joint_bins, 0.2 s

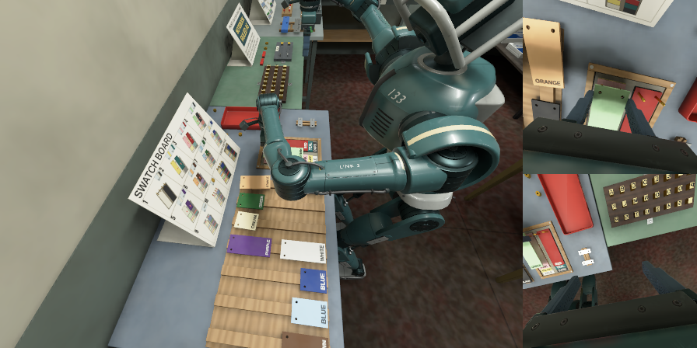R joints 124 80 -92 114 -71 116 -141, 333 -377 1088, 0 0 -100, -1 -100 0, 110. L joints 81 8 -89 85 -98 89 77, 442 -34 855, -1 0 -100, -1 -100 0, 57. Torso joints 344. Base. Camera 361 584 1515, 12 -60 -79, -99 -13 -5

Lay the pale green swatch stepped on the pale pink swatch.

128 128 128 128 128 128 128 255 127 128 127 127 127 127 127 107 128 128 128 128
